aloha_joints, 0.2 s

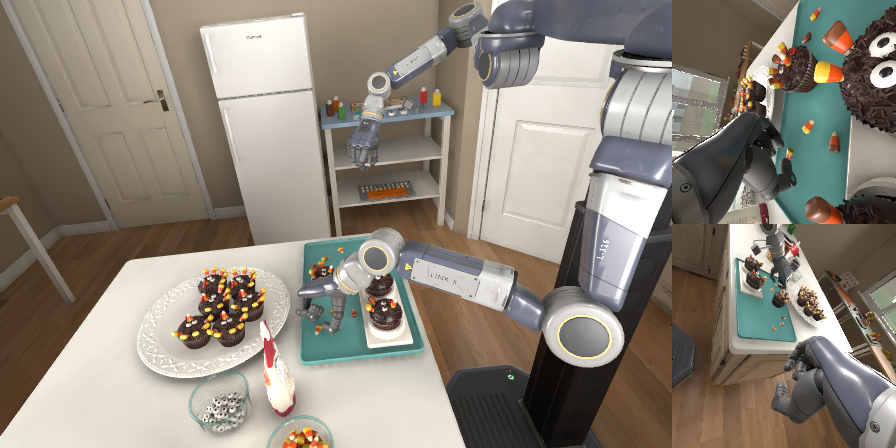R joints 89 100 -114 100 -45 45 110, 390 -349 148, 0 0 -100, 58 82 0, 9, tips 18 30 107, 18 64 108, 6 43 74, -10 41 66, -22 39 60. L joints 35 26 -63 86 11 -55 -20, 560 119 15, 29 30 -91, -73 69 -1, 9, tips 17 -30 106, 18 -64 107, 6 -43 74, -10 -40 66, -22 -39 59. Torso joints 719. Base. Camera 495 651 575, 1 -86 -52, -99 5 -10
[0.613, 0.449, -1.106, 1.499, 0.187, -0.959, -0.341, 0.09, 0.017, -0.030, 0.106, 0.018, -0.064, 0.107, 0.006, -0.043, 0.074, -0.010, -0.040, 0.066, -0.022, -0.039, 0.059, 1.553, 1.743, -1.987, 1.746, -0.785, 0.780, 1.911, 0.09, 0.018, 0.030, 0.107, 0.018, 0.064, 0.108, 0.006, 0.043, 0.074, -0.010, 0.041, 0.066, -0.022, 0.039, 0.060, 0.719, 0.000, 0.000, 0.000]

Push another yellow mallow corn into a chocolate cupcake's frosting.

[0.610, 0.448, -1.107, 1.487, 0.187, -0.947, -0.343, 0.03, 0.017, -0.034, 0.107, 0.018, -0.059, 0.108, 0.006, -0.043, 0.074, -0.010, -0.041, 0.066, -0.021, -0.039, 0.059, 1.553, 1.743, -1.987, 1.746, -0.785, 0.779, 1.912, 0.09, 0.018, 0.029, 0.107, 0.017, 0.064, 0.108, 0.006, 0.043, 0.074, -0.010, 0.041, 0.065, -0.021, 0.039, 0.060, 0.719, 0.000, 0.000, 0.000]
